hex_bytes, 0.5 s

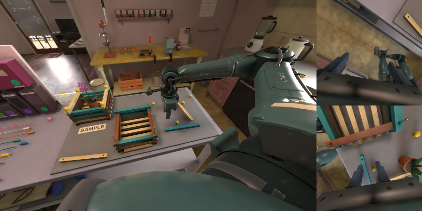R 43 394 364, 0 100 1, -18 -1 98, 36. L -445 323 -41, 0 100 -1, 86 0 52, 110. Base. Head -31 43. Camera 513, 0 68 73, 100 0 0

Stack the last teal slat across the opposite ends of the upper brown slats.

49F6919A98167F881DAC9800800800800800800000800800800800800
